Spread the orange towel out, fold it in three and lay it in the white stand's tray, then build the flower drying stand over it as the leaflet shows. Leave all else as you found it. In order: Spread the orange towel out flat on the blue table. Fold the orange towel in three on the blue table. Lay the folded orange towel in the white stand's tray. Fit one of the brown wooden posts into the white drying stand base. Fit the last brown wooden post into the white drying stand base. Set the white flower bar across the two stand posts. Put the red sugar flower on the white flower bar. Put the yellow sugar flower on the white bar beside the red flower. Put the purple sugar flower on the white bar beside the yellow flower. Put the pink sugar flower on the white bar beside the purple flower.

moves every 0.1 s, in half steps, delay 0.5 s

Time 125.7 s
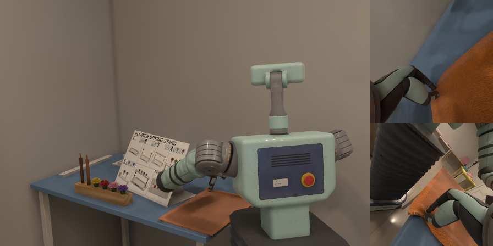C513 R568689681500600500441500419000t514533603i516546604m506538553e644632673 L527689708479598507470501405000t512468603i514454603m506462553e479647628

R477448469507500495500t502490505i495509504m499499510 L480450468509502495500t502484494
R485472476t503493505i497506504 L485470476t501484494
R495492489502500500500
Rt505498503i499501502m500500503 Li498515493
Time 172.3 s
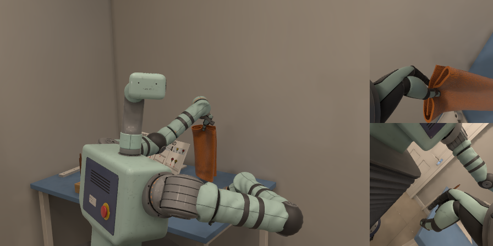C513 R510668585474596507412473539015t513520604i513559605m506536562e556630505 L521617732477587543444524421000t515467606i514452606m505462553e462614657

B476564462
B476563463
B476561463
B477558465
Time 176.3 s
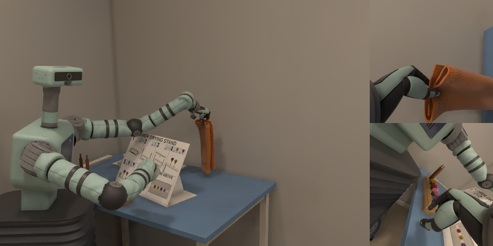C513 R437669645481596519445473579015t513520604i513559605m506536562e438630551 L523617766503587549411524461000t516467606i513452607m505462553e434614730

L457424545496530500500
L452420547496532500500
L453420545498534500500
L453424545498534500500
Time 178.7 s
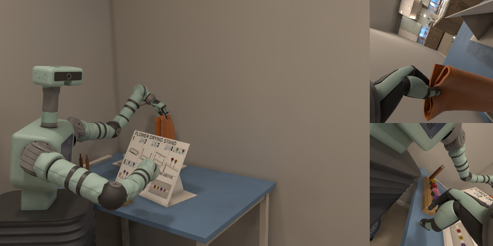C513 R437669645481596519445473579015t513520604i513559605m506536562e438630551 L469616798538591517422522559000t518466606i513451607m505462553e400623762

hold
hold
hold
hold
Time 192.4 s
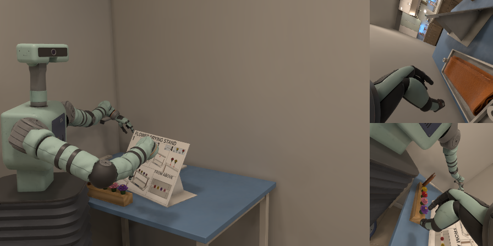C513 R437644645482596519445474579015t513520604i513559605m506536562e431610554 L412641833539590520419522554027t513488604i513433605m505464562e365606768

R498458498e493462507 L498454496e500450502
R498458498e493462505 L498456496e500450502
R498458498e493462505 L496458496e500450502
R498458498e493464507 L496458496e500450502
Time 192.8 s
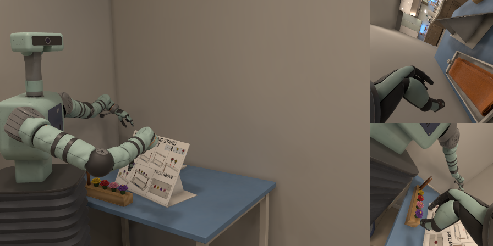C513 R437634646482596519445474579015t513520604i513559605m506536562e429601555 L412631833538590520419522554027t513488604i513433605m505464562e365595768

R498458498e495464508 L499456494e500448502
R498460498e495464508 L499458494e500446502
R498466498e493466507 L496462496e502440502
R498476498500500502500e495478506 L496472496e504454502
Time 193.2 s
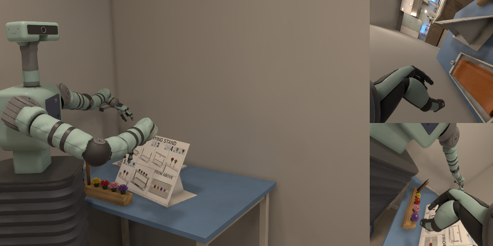C513 R437626646482596519445474579015t513520604i513559605m506536562e427593556 L412622833538590520419522554027t513488604i513433605m505464562e364584768

R496486498e498492504 L499484494e502480502
Le502498502
R498496498
hold
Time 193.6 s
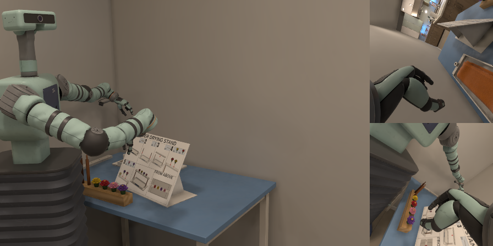C513 R437617646482596519445474579015t513520604i513559605m506536562e425585557 L412614833538590520419522555027t513488604i513433605m505464562e364572769

hold
hold
Li500499500
L496494496t500505501i501494501m500499508
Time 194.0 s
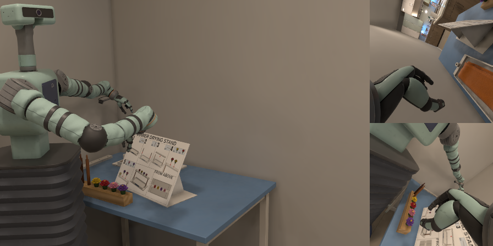C513 R437616646481596519445473579015t513520604i513559605m506536562e425583557 L413613832538590520419522555027t513488604i513433605m505464562e365570768

Lt500513501i503489501m499494524
Lt500518500i505482500m499471540
Lt500518498i505483498m500454534
Li505489498m501456520
Li503495498m501470504
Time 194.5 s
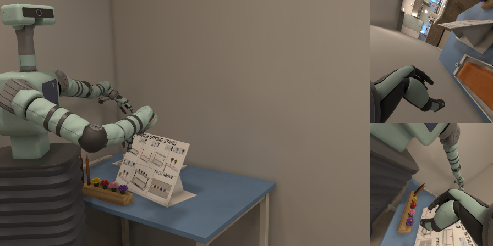C513 R437616646481596519445473579015t513520604i513559605m506536562e425583557 L413613833538590520419522555028t513489604i513432606m505464564e365570768

Lm501485500
hold
Li500497499
R498496498
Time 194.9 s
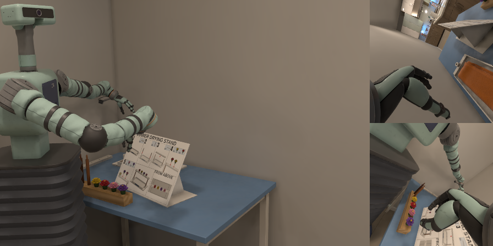C513 R437616646481596519445473579015t513520604i513559605m506536562e425583557 L413613833538590520419522554076t513508604i518414605m505425605e365570768

hold
L497496494502502500500t500492501i500504500m500504500
L493500489504506502500t500486501i500510501m500509500
L484506480508510505500t500484501i500512500m500512500
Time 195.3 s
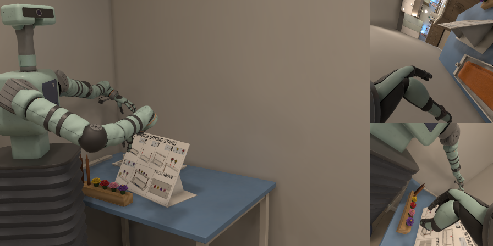C513 R437616646481596519445473579015t513520604i513559605m506536562e425583557 L413613833538590520419522554081t513510603i520414605m506411605e365570768

L476514467513518506500t500487500m500512500e478580477
L466522458519524506500t500488500i500507499m500512500
L463526456521526508500t500493500i500510500m500512500
L461526455521528508500i500507500
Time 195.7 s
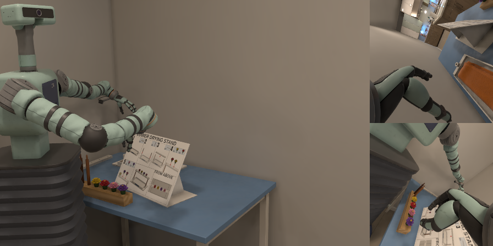C513 R437616646481596519445473579015t513520604i513559605m506536562e425583557 L412613832538590521420521556076t513504604i520417606m506414605e364572768

L461528453521528508500t500493500i500502500m500501500
L463528454521528508500t500497500i500501500m500502500
L463526456521528508500t500499500i500501500
L463528456521528508500t500494499i500506500m500507499
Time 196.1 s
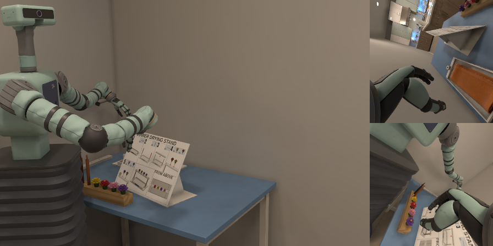C513 R437616646481596519445473579015t513520604i513559605m506536562e425584557 L406618825537589527429508570048t513489604i520428605m505429605e358590762

L463528456521528508500t500499500i500503500m500503500
L463526452519528510500t500496500
L464520442513528512500t500502500i500501500
L468512430507526513500t500502500e430510474
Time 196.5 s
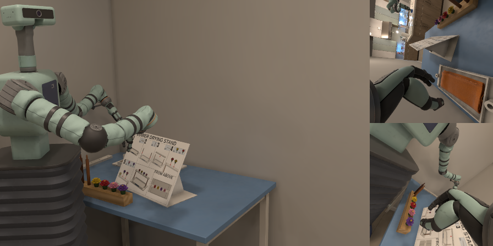C513 R437616646481596519445473579015t513520604i513559605m506536562e425584557 L398625815537586534446490583040t513485605i520432605m505433605e350601755

L469506414498524516500e422500477
L473502402492522517500
L473500398488520517500
L473500398488520517500
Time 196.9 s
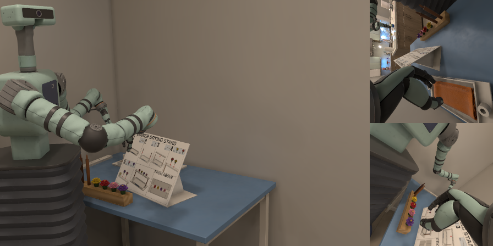C513 R437616646481596519445473579015t513520604i513559605m506536562e425584557 L390631804538584539466474590034t513482604i520436605m505436605e340609747

L475500399488522519500e445478490
L475500397486522519500e455476493
L475498397486520519500e456474497
L475498399488520519500e462470502
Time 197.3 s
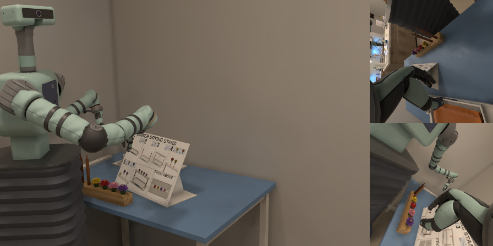C513 R437616646481596519445473579015t513520604i513559605m506536562e425584557 L384633784533589531485473595036t513485604i520436605m505436605e323608742

L475500399488520519500e465462510
L475500397488520519500
L475500397488520519500
L477500399488520519500
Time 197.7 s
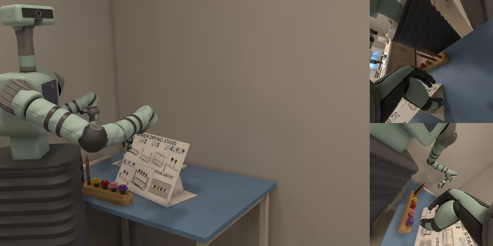C513 R437616646481596519445473579015t513520604i513559605m506536562e425584557 L378633761524595519504480598036t513485604i520436605m505436605e312603740

L479500403488520517500e505494511
L480500413490518515500e509500507
L485498436492512513500e511502507
L490498461495506508500e509502505
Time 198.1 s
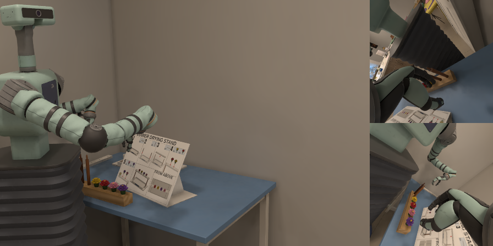C513 R437616646481596519445473579015t513520604i513559605m506536562e425584558 L373634738512599509521489597036t513485604i520436605m505436605e306596741

L496498481498504504500
hold
hold
L498498500
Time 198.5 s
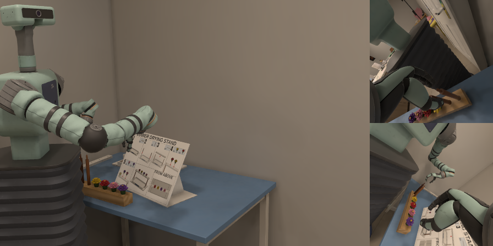C513 R437616646481596519445473579015t513520604i513559605m506536562e425583558 L368635719501600501535498594036t513485604i520436605m505436605e307595743

hold
hold
hold
hold
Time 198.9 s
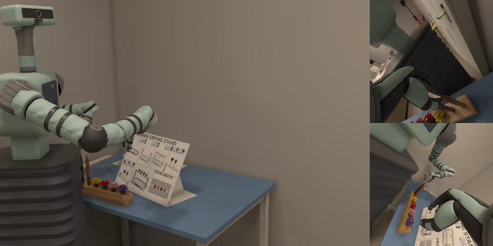C513 R437616646481596519445473579015t513520604i513559605m506536562e425584557 L368635717500600500536500593036t513485604i520436605m505436605e308595744

hold
L500498498
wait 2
L500510498
L500524498
L500540498
L502554498e501540458
L502556496
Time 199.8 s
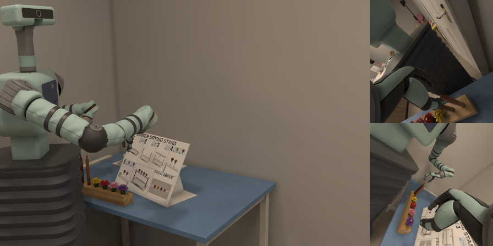C513 R437616646481596519445473579015t513520604i513559605m506536562e425584557 L368635717500600500536500593036t513485604i520436605m505436605e308596744

L500548496
L498532498
L498516498
hold
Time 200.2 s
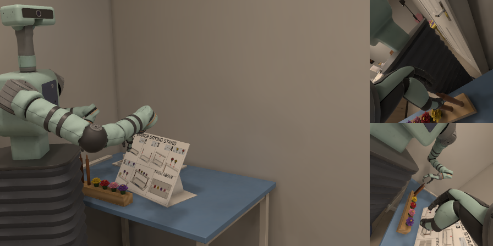C513 R437616646481596519445473579015t513520604i513559605m506536562e425584557 L368643717499600500536500593036t513485604i520436605m505436605e308602738

L500498500
Lt500498500i500503500m500503500
Lt500495500i500505500m500505500
Li500505500m500505500
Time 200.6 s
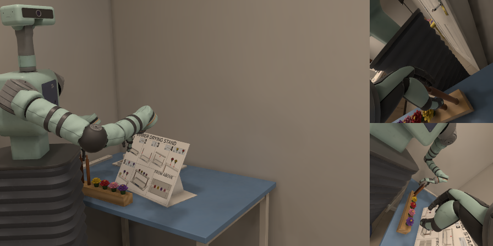C513 R437616646481596519445473579015t513520604i513559605m506536562e425584558 L369652717499600500536500593036t513485604i520436605m505436605e309607732

Lt500496500i500505500m500505500
Lt500496500i500505500m500505500
Li500505500m500505500
Lt500496500i500505500m500505500
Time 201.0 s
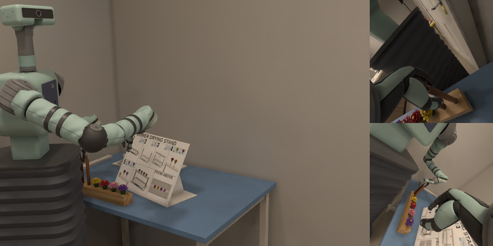C513 R437616646481596519445473579015t513520604i513559605m506536562e425584557 L369653717500600500536500593034t513484604i520438605m505437605e309607732

Lt500496500i500506500m500505500
Lt500496500i500506500m500505500
Lt500496500i500506500m500505500
Lt500496500i500506500m500506500
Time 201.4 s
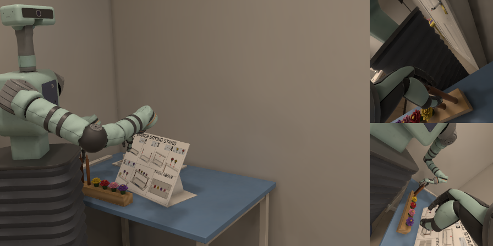C513 R437616646481596519445473579015t513520604i513559605m506536562e425584557 L369653717500600500536500593023t513479604i520444606m505443605e309607732

Lt500501500i500506500m500501500
Lt500497499i500502499m500502499
Lt501490497i499503498m500504497
Lt501485495i499504497m499505497
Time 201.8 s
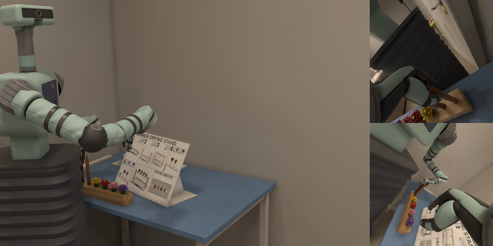C513 R437616646481596519445473579015t513520604i513559605m506536562e425584557 L369653717500600500536500593013t513475604i520450606m505449606e309607732

Lt501489497i499503498
Li499505498
hold
Lt500490497
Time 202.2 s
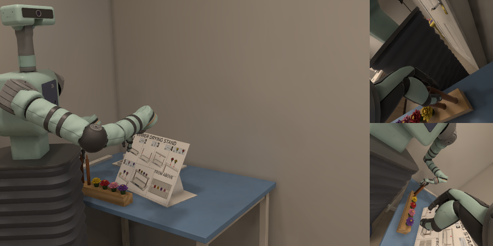C513 R437616646481596519445473579015t513520604i513559605m506536562e425584557 L369653717500600500536500593011t513476605i520454606m506451606e309607732

hold
hold
L498488498
L498476498
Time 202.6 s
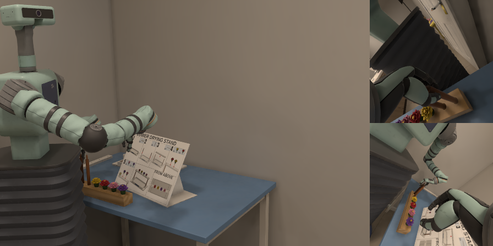C513 R437616646481596519445473579015t513520604i513559605m506536562e425584557 L369653717500600500536500593008t513473604i520454605m505451605e309607732

L498460500
L498448500e499476530
L500442500498498500500t500489497m500506498
L504440504498496500500t500488496i499505498
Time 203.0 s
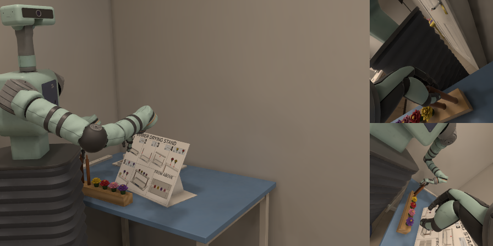C513 R437616646481596519445473579015t513520604i513559605m506536562e425584557 L369652717499600500536500593008t513473604i520454605m505451605e309606733

L513450513500488500500t501487496i498506498m500507497
L519464524500480500500
L528480537500472500500m500508496
L533494546500466500500e512508501
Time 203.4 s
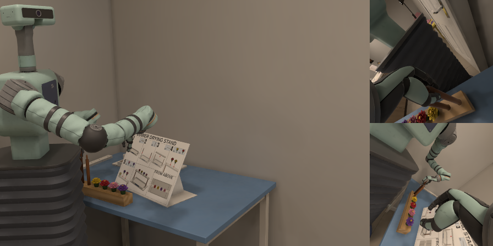C513 R437616646481596519445473579015t513520604i513559605m506536562e425584558 L369642717500600500536500593008t513473604i520454605m505451605e308601739

L535500548500464500500e514514498
L535500546500464500500e516512500
L537498546502464500500e518512502
L535498546502464500500e518512502
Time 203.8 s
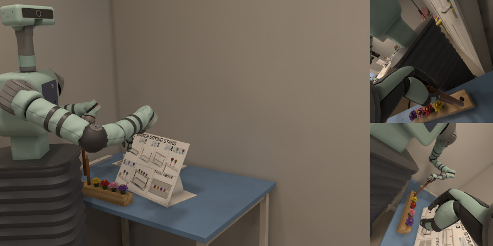C513 R437616646481596519445473579015t513520604i513559605m506536562e425584557 L373634723499600500522500598008t513473604i519454605m505451605e310596745

L535498546502466500500e520512500
L535500546502466500500
L535500546502464500500
L535498546502464500500
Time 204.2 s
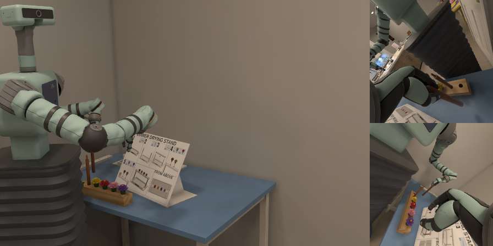C513 R437616646481596519445473579015t513520604i513559605m506536562e425584557 L382635734499600499494501600008t513473604i519454605m505451605e313599745

L535498546502464500500
L535498546502464500500
L535498544502464500500t500488496e526516499
L535500546502464500500e528518499
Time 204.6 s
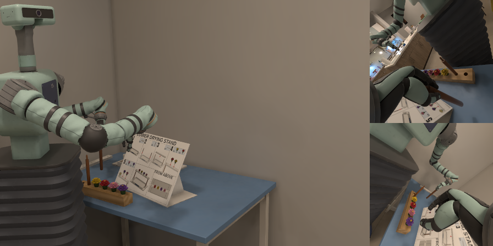C513 R437616646481596519445473579015t513520604i513559605m506536562e425583558 L390635745498600499467500595008t513473604i519454605m505451605e318601746

L535498546502464500500e528514501
L533498546502466500500
L524498551502464498500
L516500556502464498500
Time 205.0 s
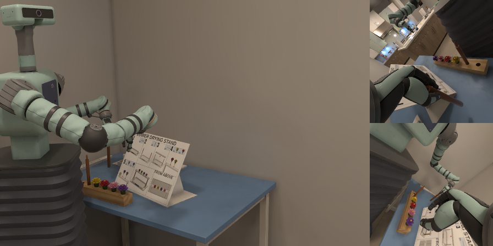C513 R437616646481596519445473579015t513520604i513559605m506536562e425584557 L398636756498600499442500582008t513473604i519454605m505451605e324603747

L507500559502464500500
L499498564502464500500e514504502
L497498566504464500500e514504500
L497500564504464500500e514500502
